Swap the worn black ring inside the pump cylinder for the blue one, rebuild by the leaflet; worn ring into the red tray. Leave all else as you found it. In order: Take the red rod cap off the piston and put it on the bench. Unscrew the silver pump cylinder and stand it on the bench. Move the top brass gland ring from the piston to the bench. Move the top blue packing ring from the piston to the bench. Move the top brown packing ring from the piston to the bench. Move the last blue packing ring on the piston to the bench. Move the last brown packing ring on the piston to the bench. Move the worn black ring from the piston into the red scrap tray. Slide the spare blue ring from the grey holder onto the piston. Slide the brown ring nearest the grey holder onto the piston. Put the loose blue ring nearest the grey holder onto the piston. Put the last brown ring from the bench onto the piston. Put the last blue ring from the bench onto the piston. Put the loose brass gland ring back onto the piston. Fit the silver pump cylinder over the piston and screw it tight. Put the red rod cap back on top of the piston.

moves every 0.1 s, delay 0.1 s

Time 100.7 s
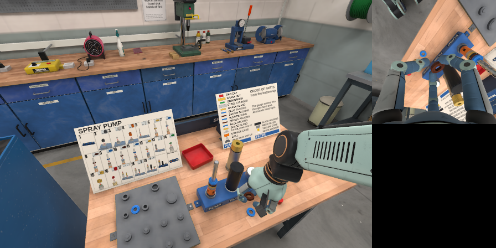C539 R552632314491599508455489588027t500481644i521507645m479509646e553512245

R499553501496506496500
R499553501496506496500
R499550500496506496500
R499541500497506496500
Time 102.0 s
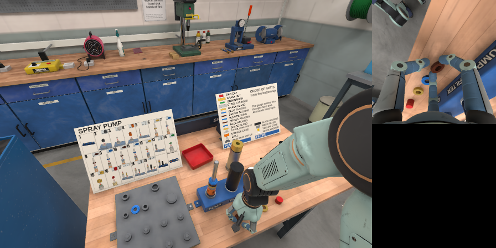C539 R552665314500600500467500594028t500480645i521508646m478510646e552525275

Rt500488502i506507501m494506501
Rt500490502i506508501m494506501
Rt500494501i505506501
Ri502503500
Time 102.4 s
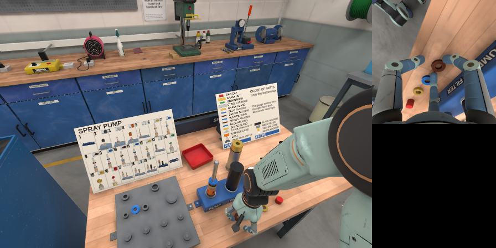C539 R552665314500600500467500594047t500469647i527516647m473516647e552525275

Rm499501500
R500499500
R500493500
R499485500
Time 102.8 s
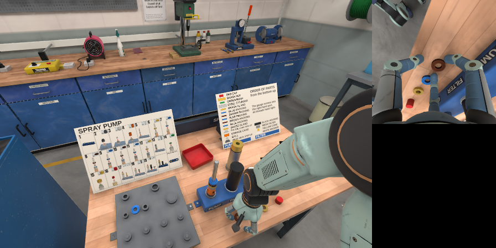C539 R552663314500600500467500594048t500468647i527516646m472516647e552524274

R498472500501497501500
R496461500503494503500
R493460500505490505500
R490465500506487506500
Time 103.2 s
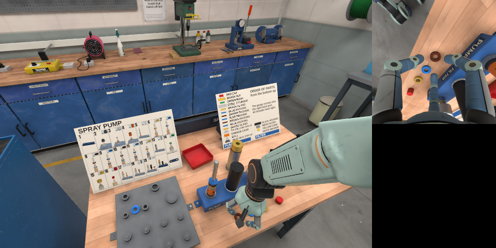C539 R549647314494600506456492590048t500468647i527516646m472516647e553517261

R489470501506486506500
R489471501507485506500
R490471501508485506500
R489472501509486506500
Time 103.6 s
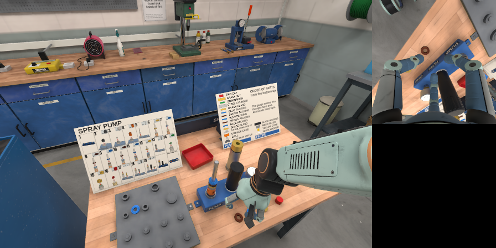C539 R544634315483597515439478576048t500468647i527516646m472516647e553512247

R486474505509486506500
R483478511510487506500
R478488522509491506500
R475499531508494507500
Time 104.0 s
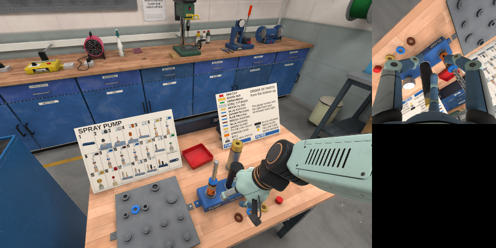C539 R537627321473593523431464563048t500468647i527516646m472516647e553511242

R476510533506497506500
R480517529505499505500
R488517518
R495515508
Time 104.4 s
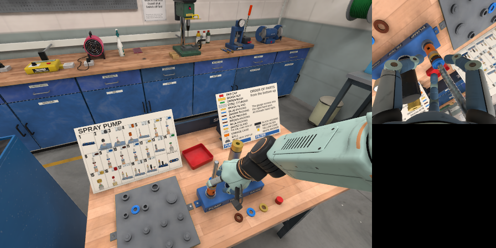C539 R528633333466590529431456558048t500468647i527516646m472516647e552514254

R498509502501501501500
R500504500
hold
R500500500
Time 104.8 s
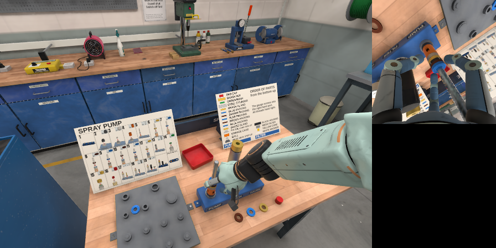C539 R528635333466589530432454558048t500468647i527516646m472516647e552515256

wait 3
R501500499t500506500i496497501m505497500
Ri492495501
Rt500506500i496497500m505497500
Rt500506500i495497500m505497500
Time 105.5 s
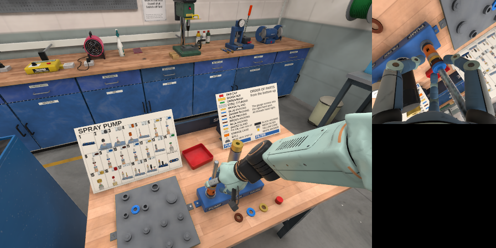C539 R528635333466589530432454558037t500474647i523513647m476514647e552515256

Rt500502499i496498498m503498499
Rt500504498i492495497m507496497
Rt500504498i491495496m508496496
hold
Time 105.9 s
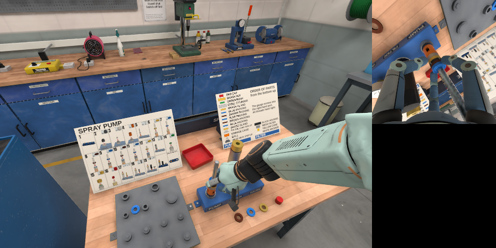C539 R528635333466589530432454558031t500478646i522512647m478511646e552515256

Rt500502499
R499500501i492497497
Rm507498498
hold
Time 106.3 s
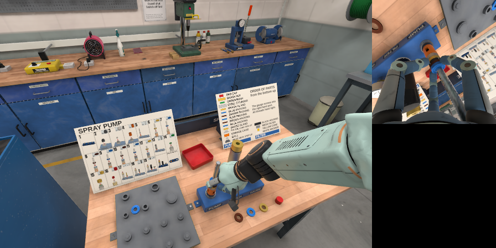C539 R528635333466589530432454558028t500480644i521510646m479510646e552515256

R500500500
R499500501
hold
R500499500
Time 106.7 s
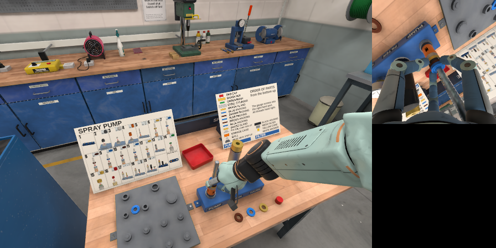C539 R527635333466589530432455558028t500480644i521510646m479510646e552515256

R500498500
R500497500
R500496500
R500496500
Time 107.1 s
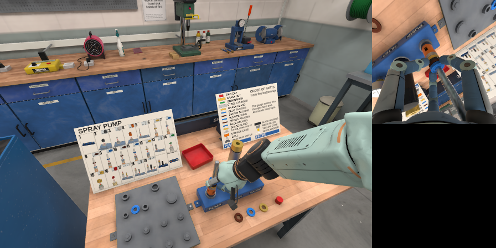C539 R527634333466589530432455558028t500480644i521509646m478509646e552515255

R500496500
hold
hold
hold
R501498500
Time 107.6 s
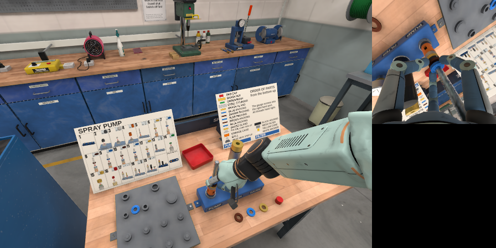C539 R527633333466589530432455558028t500480644i521509646m478509646e552514255

R500496500
R500495500
R500495500
R500495500
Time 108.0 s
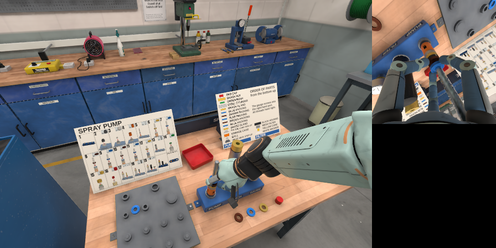C539 R527632333466589530432455558028t500480644i521508646m478509646e552514254

R500496499
R500496499
R500495500
hold
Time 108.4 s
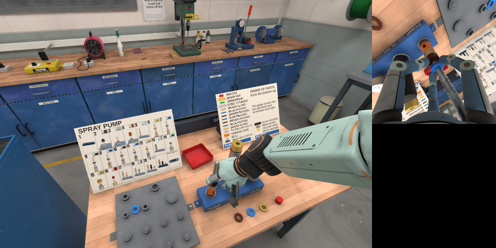C539 R527630333466589530432455558028t500480644i521508646m478509646e552514253

hold
hold
R500497500
R500495500
R500494500
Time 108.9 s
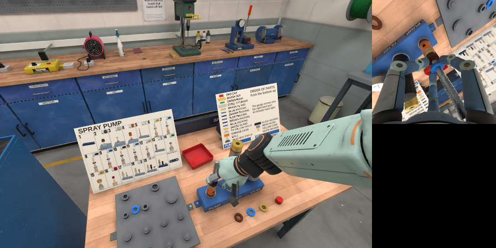C539 R527629333466589530432455558028t500480644i521508646m478509646e552513252

R500494500
R500494499
R500495499
R500495500
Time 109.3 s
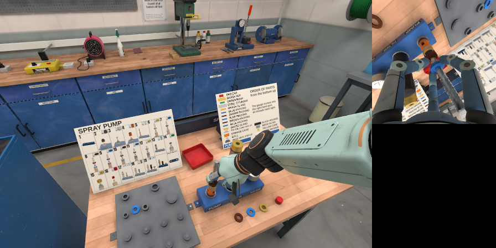C539 R527627333466589530432455558028t500480644i521508646m478509646e552513250

R501494500
R501494500
R500494500
R500494500
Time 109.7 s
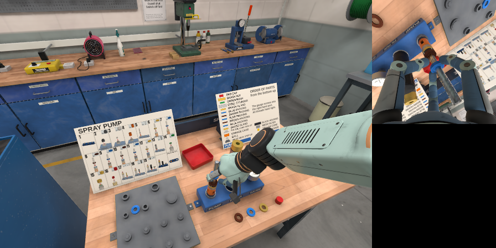C539 R527625333466589530432455558028t500480644i521508646m478509646e552512249

R500495499
R500495499
R500495500
R500496500
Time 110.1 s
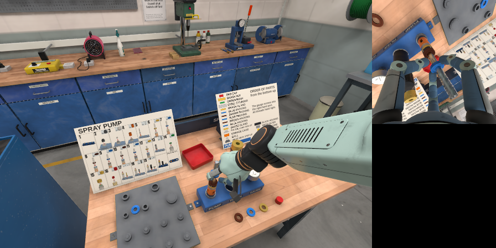C539 R527623333466589530432455558028t500480644i521508646m478509646e552512247

hold
hold
hold
R500498500
R500496500
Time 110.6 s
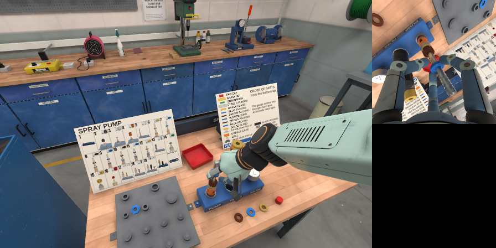C539 R527622333466589530432455558028t500480644i521508646m478509646e552512247

R500495500
R501495500
R501495500
R500495500
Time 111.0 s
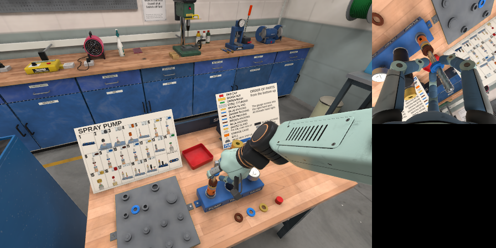C539 R527620333466589530432455558028t500480644i521508646m478509646e553512246

R500495500
R500495500
R500495499
R500495499
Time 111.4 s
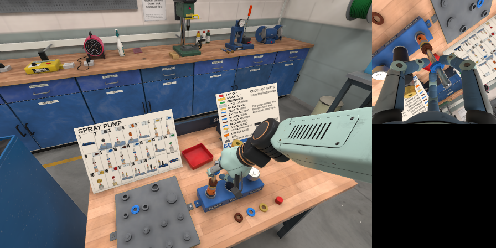C539 R527618333466589530432455558028t500480644i521508646m478509646e553511245

R500495500
R500495500
R500495500
R500495500
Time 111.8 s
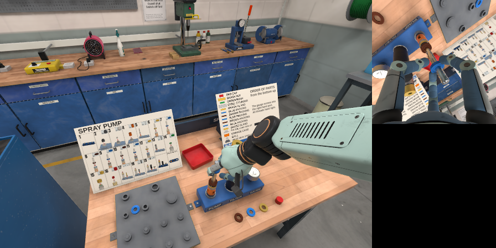C539 R527617333466589530432455558028t500480644i521508646m478509646e553511244

R500495500
R500495500
R500495500
R501495499
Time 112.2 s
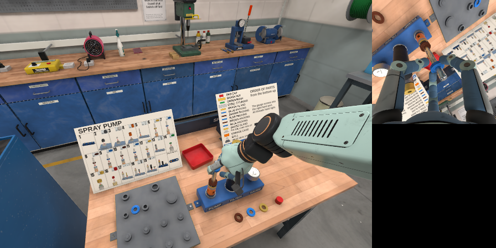C539 R527614333466589530432455558028t500480644i521508646m478509646e553511243

R501495499
R500495500
R500495500
R500496500
